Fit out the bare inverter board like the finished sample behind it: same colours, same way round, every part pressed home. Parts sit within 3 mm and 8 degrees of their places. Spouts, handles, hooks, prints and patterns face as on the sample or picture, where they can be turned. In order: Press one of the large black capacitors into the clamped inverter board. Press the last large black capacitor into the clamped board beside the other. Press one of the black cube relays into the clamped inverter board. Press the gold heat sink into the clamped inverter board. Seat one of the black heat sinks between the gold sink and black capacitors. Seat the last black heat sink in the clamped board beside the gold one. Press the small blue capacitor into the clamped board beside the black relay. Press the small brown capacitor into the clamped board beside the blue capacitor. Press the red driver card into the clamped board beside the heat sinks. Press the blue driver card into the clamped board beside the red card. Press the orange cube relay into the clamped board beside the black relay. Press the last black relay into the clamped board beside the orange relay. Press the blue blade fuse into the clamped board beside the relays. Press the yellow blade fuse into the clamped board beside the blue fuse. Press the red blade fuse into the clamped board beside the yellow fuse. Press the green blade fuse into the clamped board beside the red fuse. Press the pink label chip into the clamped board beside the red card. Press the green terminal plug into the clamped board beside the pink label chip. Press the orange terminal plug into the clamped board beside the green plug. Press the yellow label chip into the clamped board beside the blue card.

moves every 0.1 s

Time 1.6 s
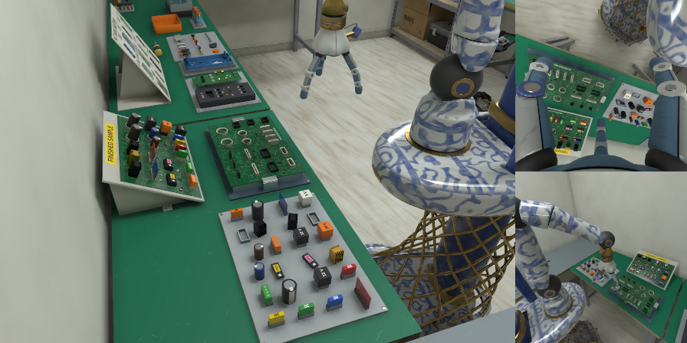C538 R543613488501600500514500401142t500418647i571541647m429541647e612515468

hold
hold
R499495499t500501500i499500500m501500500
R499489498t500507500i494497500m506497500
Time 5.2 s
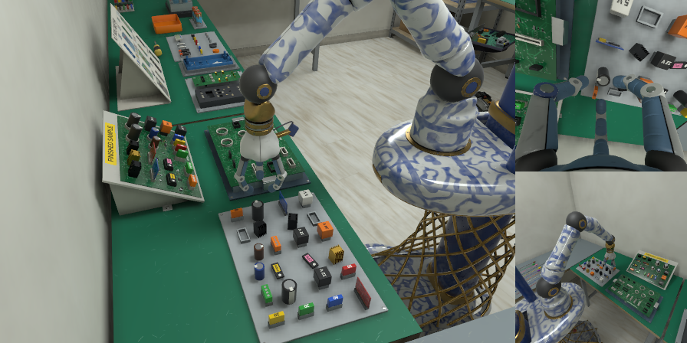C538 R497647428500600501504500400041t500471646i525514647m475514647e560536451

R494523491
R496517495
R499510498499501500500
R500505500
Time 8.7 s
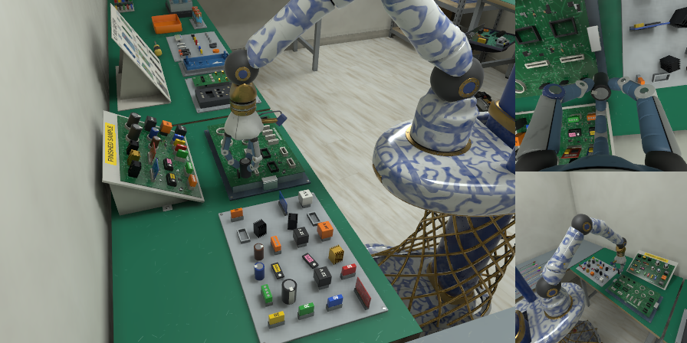C538 R488646452500600500459500409025t500480646i518510647m482510646e555538457

R489500538500519500500
R489500538501519500500
R489500538501519500500
R489500537500519500500
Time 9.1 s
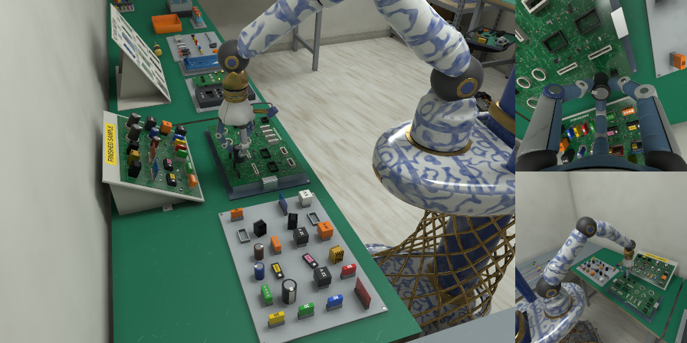C538 R483646468500600500435500424025t500480646i518510647m482510646e552541462

R488499537500519500500
R489500537500519500500
R489500538500519501500e491511509
R489500538500519501500e490512510
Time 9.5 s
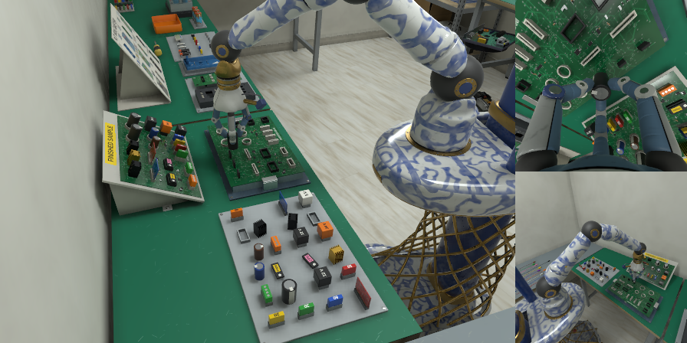C538 R478646484500600500417500445025t500480646i518510647m482510646e548545467

R489499537500519500500
R489500537500519500500
R489500538501519500500
R489500537501519501500
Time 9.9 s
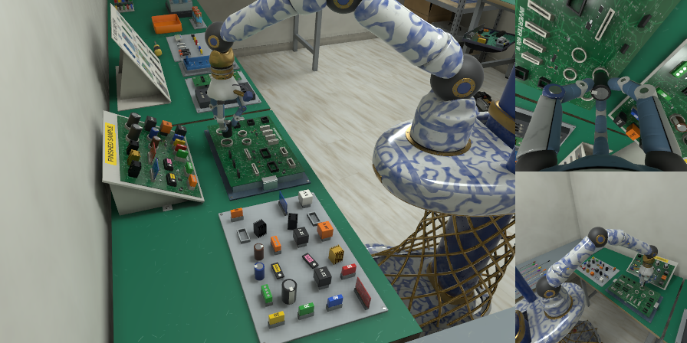C538 R473646499500600500405500470025t500480646i518510647m482510646e544552473

R489500537500518501500
R490502533500517501500
R492506529500515500500
R494510520500510500500
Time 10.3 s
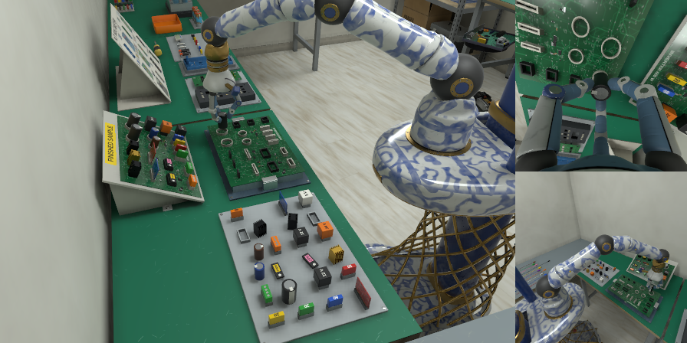C538 R469648513500600500400500493025t500480646i518510647m482510646e540560480

R496513512500506501500
R498510506
R500506502
R500502500500500500500
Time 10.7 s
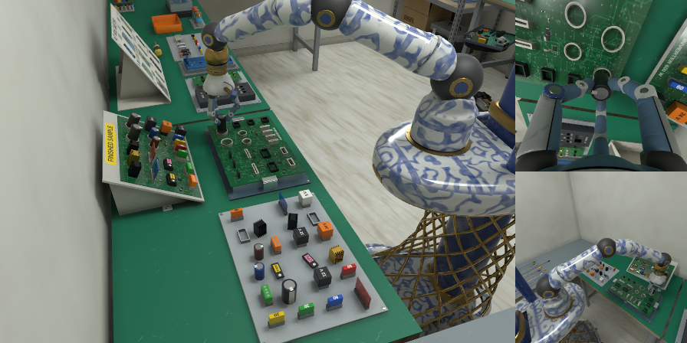C538 R468652515499600500400499497025t500480646i518510647m482510646e538564482

R500500499
hold
hold
R500501499
R500501498501500500500
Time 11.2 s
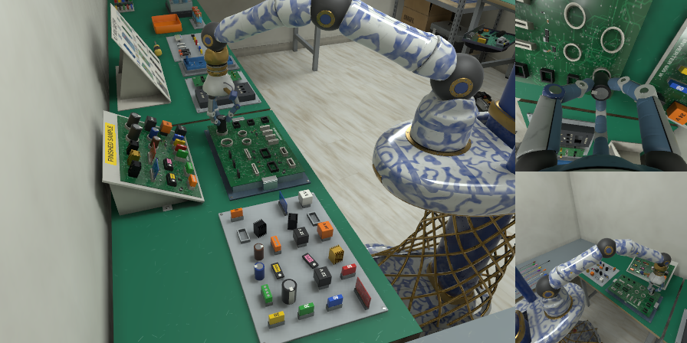C538 R468652515499600500400500497025t500480646i518510647m482510646e538564482

R500502498i486493493m513494494
R500502499
R500504500
R500505500
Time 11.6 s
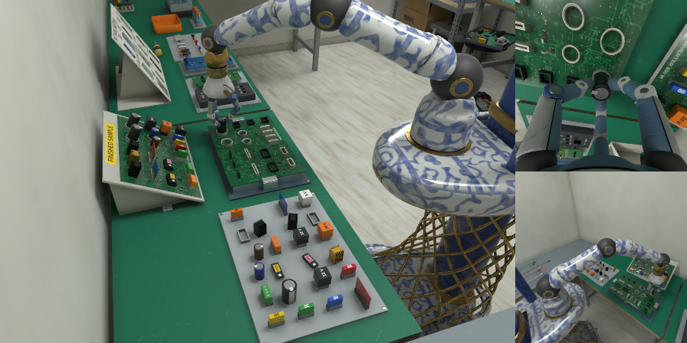C538 R468653514500600501400500497025t500480646i518510647m483510646e538564481

R500504500
hold
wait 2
R500500500t500505498i493496497m507497497
R500501500t500501500i499500500m501500500
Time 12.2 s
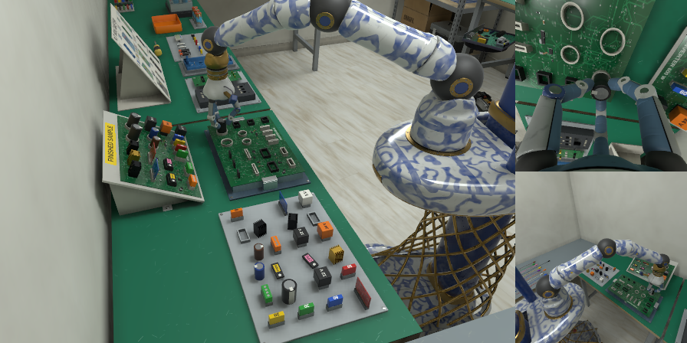C538 R468654514499600501400500497025t500480646i518510647m482510647e538565481

Rt500499500i501500500m499500500
Rt500498500i501501500m499501500
Rt500498500i502501500m498501500
R500500500t500497500i502501500m498501500
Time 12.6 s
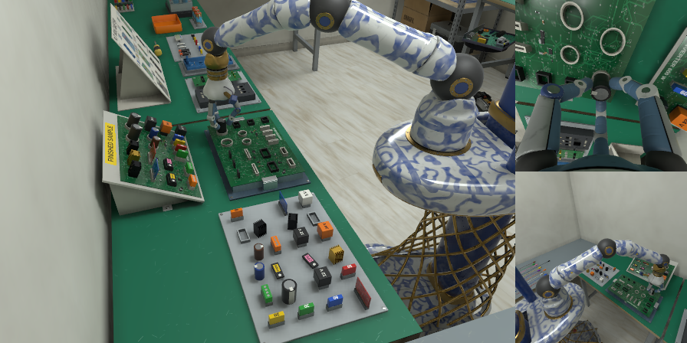C538 R468655514500600501400500497030t500477647i520511647m480511647e538565482

R500493500t500497500i503502500m497502500
R500486500t500499500i502501500m499501500
R501484500499500500500
R501487500t500503500i496498500m503498500
